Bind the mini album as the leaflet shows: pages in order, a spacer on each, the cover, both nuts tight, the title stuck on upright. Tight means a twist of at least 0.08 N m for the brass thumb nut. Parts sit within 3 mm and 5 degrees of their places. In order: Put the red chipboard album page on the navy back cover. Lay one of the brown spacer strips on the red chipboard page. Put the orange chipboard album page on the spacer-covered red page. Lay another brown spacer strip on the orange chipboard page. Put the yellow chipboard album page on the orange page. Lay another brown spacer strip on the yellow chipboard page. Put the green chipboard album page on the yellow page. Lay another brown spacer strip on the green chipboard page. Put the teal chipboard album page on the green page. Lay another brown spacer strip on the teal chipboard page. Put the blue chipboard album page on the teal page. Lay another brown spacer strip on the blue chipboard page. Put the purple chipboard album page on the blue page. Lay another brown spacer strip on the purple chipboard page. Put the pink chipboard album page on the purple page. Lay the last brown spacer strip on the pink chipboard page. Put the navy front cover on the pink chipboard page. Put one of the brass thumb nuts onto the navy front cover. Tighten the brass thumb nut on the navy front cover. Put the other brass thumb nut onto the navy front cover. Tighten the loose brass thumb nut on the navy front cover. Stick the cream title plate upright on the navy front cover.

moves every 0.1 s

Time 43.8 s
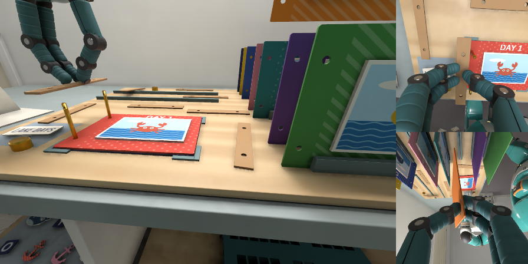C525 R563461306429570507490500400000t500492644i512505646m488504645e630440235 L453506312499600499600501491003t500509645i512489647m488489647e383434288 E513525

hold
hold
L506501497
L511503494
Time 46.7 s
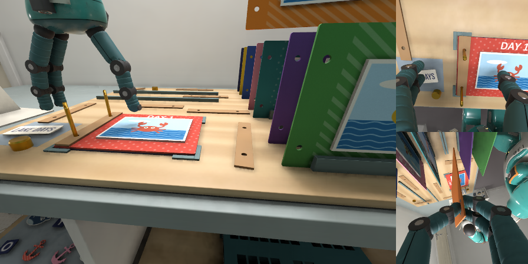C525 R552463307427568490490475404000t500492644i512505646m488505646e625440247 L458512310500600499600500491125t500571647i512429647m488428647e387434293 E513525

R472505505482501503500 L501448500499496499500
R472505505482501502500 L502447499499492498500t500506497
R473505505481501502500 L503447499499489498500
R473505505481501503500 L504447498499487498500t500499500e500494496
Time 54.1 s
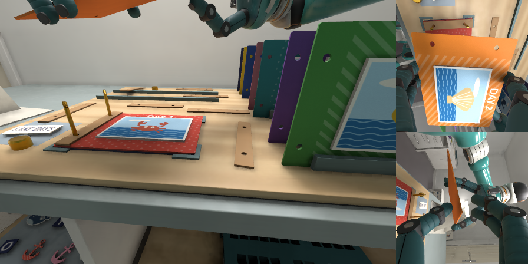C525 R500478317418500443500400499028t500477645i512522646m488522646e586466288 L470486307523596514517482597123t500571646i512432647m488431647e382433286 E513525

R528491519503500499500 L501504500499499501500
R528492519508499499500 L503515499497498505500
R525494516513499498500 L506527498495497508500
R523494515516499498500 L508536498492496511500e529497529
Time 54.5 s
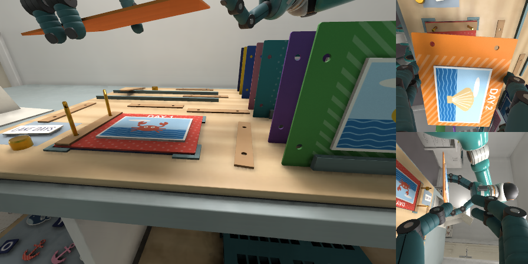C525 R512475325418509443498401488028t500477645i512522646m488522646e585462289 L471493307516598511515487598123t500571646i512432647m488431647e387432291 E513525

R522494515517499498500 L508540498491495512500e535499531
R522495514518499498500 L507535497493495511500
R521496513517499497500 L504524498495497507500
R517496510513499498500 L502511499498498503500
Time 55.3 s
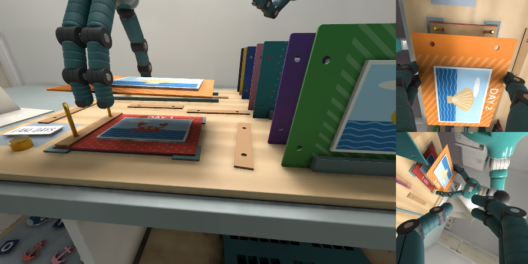C525 R525473333420531449494411455028t500477645i512522646m488522646e582456289 L474508306500600500509500600123t500571646i512432647m488431647e400434303 E513525

hold
L494503500500500499500
L489506500500500498500
L488506500500500498500
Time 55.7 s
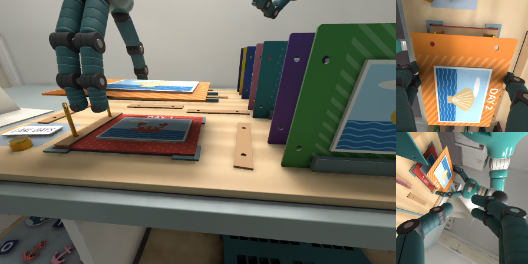C525 R524473333420531449494411455028t500477645i512522646m488522646e582456289 L472510306501600500509500600123t500571646i512432647m488431647e397435301 E513525

L491505501501500498500
L495504501
L499504500
L500504500
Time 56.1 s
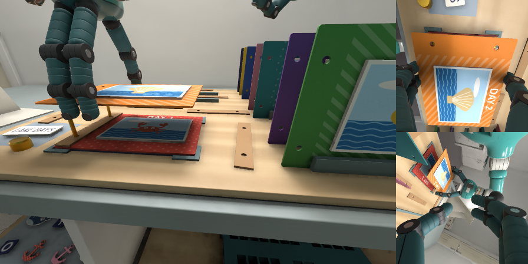C525 R524473333420531449494411455028t500477645i512522646m488522646e582456289 L469512306503600501509499600123t500571646i512432647m488431647e394436300 E513525

L500506500
L500509500
L500513500
L500514500
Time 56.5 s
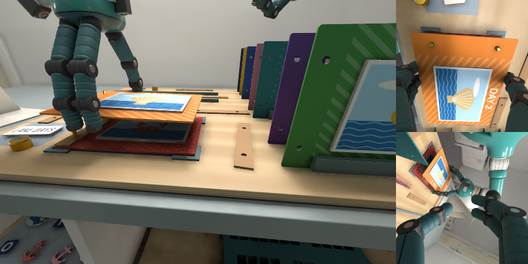C525 R524473333420531449494411455028t500477645i512522646m488522646e582456289 L469516306503600501509499600123t500571646i512432647m488431647e395438301 E513525

L500514500
L500515500
L500514500e502502503
L499508500
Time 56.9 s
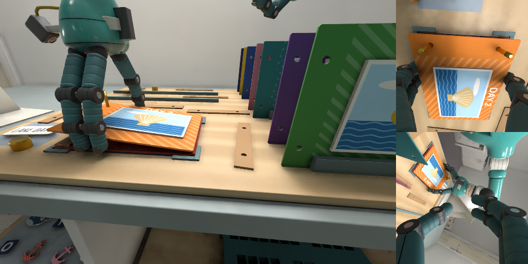C525 R524473333420531449494411455028t500477645i512522646m488522646e582456289 L469522306503600501509499600123t500571646i512432647m488431647e396440302 E513525

L500502500
hold
R500500500
Lt500491502i500509502m500506501
Lt500497501i500503501m500502501
Lt500501500i500499500m500499500
Lt500502500i500498500m500498500
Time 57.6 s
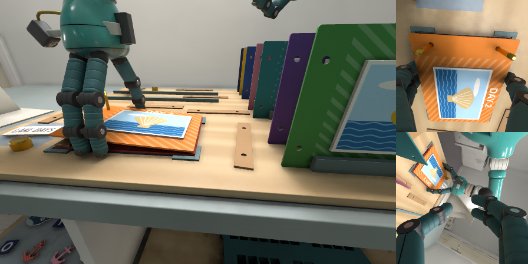C525 R524473333420531449494411455028t500477645i512522646m488522646e582456289 L469523306503600501509499600126t500573645i512430646m488430647e396440302 E513525

Lt500503500i500497500m500497500
Lt500504499i500496500m500496499
Lt500506497i500492497m500493497
hold
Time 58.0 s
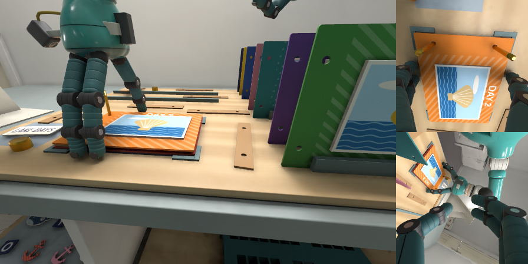C525 R524473333420531449494411455028t500477645i512522646m488522646e582456289 L469523306503600501509499600126t500578644i512424645m488424645e396440302 E513525

hold
Lm500498499
Li500499500
hold
L500499500
L500494500
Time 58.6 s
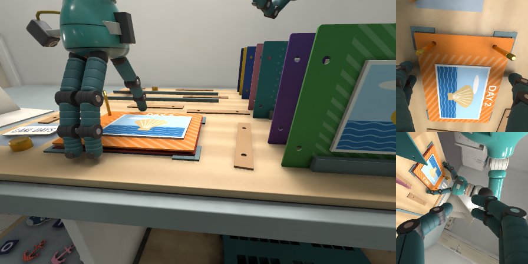C525 R524473333420531449494411455028t500477645i512522646m488522646e582456289 L469522306503600501509499600126t500580642i512420644m488421644e396440302 E513525

L500486500
L500472500
L500461500
L501464500
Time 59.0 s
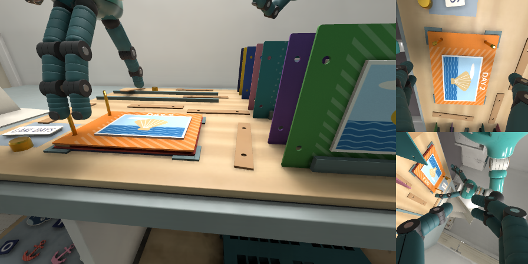C525 R524473333420531449494411455028t500477645i512522646m488522646e582456289 L469509306503600501509498600126t500580642i512421644m488421644e394436299 E513525

L501474500
L500486500499500500500
hold
L500500500
hold
B500500501
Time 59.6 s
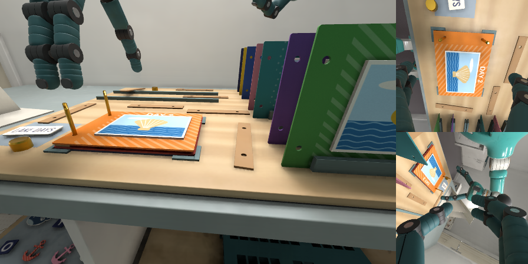C525 R524473333420531449494411455028t500477645i512522646m488522646e582456289 L469504306503600500509499600126t500580642i512421644m488421644e393434298 E513525

B500500510
B500501526
B499501544
B499502556
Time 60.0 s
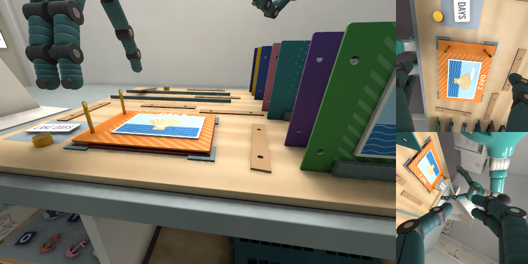C525 R525473333420531449494411455028t500477645i512522646m488522646e582456289 L469504306503600500509499600126t500580642i512421644m488421644e393434298 E513525

B499502561
B499502559
B499502550
B500501535
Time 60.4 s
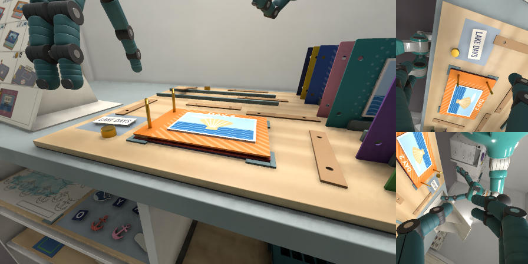C525 R524473333420531449494411455028t500477645i512522646m488522646e582456289 L469504306503600500509499600126t500580642i512421644m488421644e393434298 E513525

B500501517
hold
hold
hold
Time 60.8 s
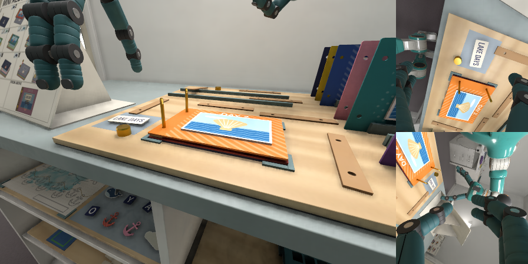C525 R524473333420531449494411455028t500477645i512522646m488522646e582456289 L469504306503600500509499600126t500580642i512421644m488421644e393434298 E513525

hold
hold
R510500500503501499500 L508500506500501500500t500492503i500507503m500506503
R522500500507501498500 L518500513500503500500t500486503i500512503m500512503
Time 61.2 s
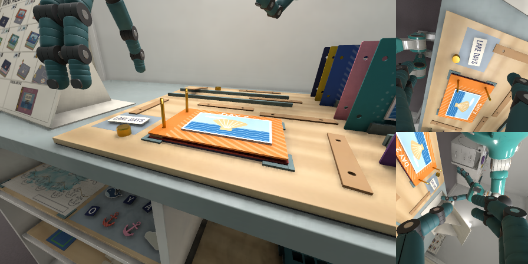C525 R527473333420534451492412452028t500477645i512522646m488522646e584455289 L472504307503600500510499599126t500576644i512424645m488424645e395434299 E513525

R537500500512502497500 L530500522500505501500t500489502i500511502
R547501500516503496500 L538499529500507501500t500495501i500511501m500511501
R552501500517503495500 L542499531500508501500i500512500m500511500
R552501500517503495500 L542500531501507501500t500494500i500512500m500511499e545501520
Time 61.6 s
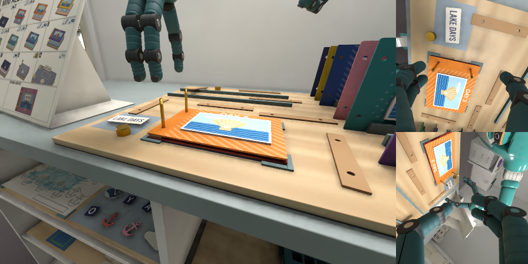C525 R547473333421549463485426434028t500477645i512522646m488522646e596451282 L488504319501600499521500598111t500568646i512440647m488440647e410434309 E513525

R551500500517503495500 L542500531501507500500t500491500i500512500m500511500e545500516
R552500500517503495500 L542499531501508500500t500491500i500512500m500511500
R552501500517502495500 L542499532501507500500t500492500i500512500m500512500
R551502500517503495500 L540500531501507501500t500492500i500512500m500511500
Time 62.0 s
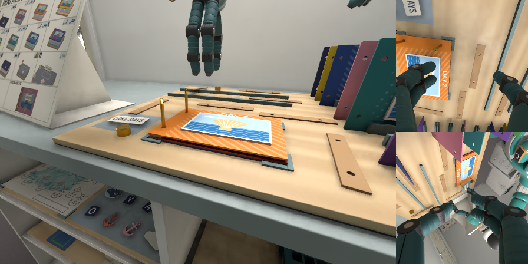C525 R570474334423562481477447418028t500477645i512522646m488522646e608447272 L506504333500600499531501595085t500556646i512455647m488454647e430436315 E513525

R551501499517503495500 L532500524501506500500t500491500i500512500m500512500
R551501499517503495500 L523499516501504500500t500491500i500512500m500512500
R551501499517503495500e518496476 L511499509t500490500i500512500m500512500
R550502500517503496500e515495479 L503500503t500490500i500512500m500512500
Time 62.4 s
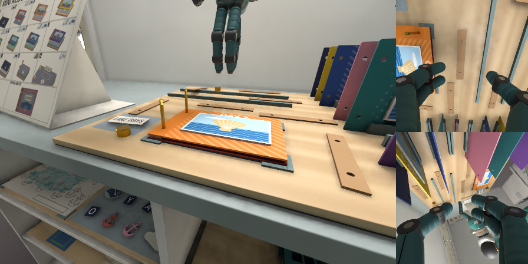C525 R592475334428569502470471409028t500477645i512522646m488522646e617446262 L515504339500600500536500593060t500545646i512469647m488468647e443438317 E513525

R549507500516503496500e514501483 Lt500491500i500512500m500512500
R547513499514502496500 Lt500489500i500512500m500513500
R546518500512502496500 Lt500488500i500505500m500506500
R544523500511502497500 Lt500488500i500505500m500506500
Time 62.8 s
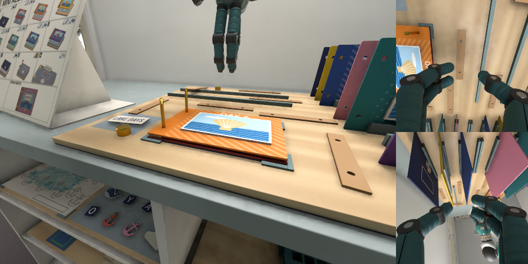C525 R613481334432571519466492406028t500477645i512522646m488522646e622448256 L515504339500600500536500593035t500532646i512480647m488480647e442438317 E513525

R535520500508502498500 Lt500487500
R524514500506501498500 Lt500496500i500501500m500502500
R511507500 Lt500496499i500505499m500505499
R504502500 Lt500495500i500501500m500501500
